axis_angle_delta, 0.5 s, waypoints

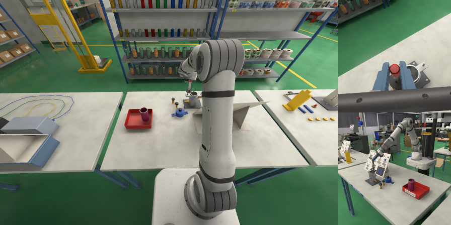R 760 -16 1132, 65 -33 -69, -46 -89 -1, 18. Base. Head 0 49. Camera 2 150 1604, 66 0 -75, 0 -100 0

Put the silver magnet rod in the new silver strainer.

position: 0.3 -5.0 -1.1; rotation: -0.07 -0.03 -1.00 3.5; gripper: 0.0
base: 0.0 0.0 0.0
